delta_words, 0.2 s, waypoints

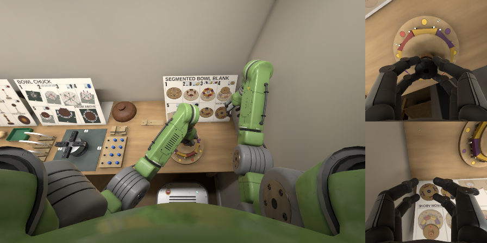R 264 578 384, 0 100 -1, -100 0 0, 27, tips 18 -22 147, 18 21 147, -18 21 147, -18 -21 146. L 17 676 273, 0 100 0, 90 0 -44, 21, tips 20 18 145, 18 -19 146, -18 -18 145, -18 19 146. Base. Head 0 60. Camera 790, 0 87 49, 100 0 0

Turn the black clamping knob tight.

R left 1 up 1 ccw 1 open 1t500501500i500500500m500499500r500500500 L up 1 away 1 cw 17 close 21t499495498i500509497m500509497r500491497 B501500500
